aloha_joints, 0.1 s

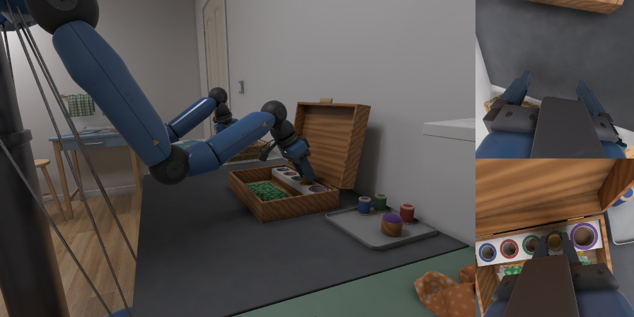R joints -1 20 94 -6 -85 10, 654 -227 78, 49 -9 -87, -18 -98 0, 29. L joints -10 22 102 0 -109 -91, 581 130 105, 24 -5 -97, -95 17 -24, 94. Torso joints 658. Base. Camera 107 -834 332, 44 87 -24, 89 -46 -4
[-0.167, 0.378, 1.775, 0.007, -1.905, -1.581, 1.00, -0.017, 0.353, 1.645, -0.098, -1.484, 0.178, 0.31, 0.658, 0.000, 0.000, 0.000]

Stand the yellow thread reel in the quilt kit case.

[-0.167, 0.378, 1.775, 0.006, -1.905, -1.581, 1.00, -0.017, 0.349, 1.634, -0.098, -1.468, 0.180, 0.28, 0.658, 0.000, 0.000, 0.000]
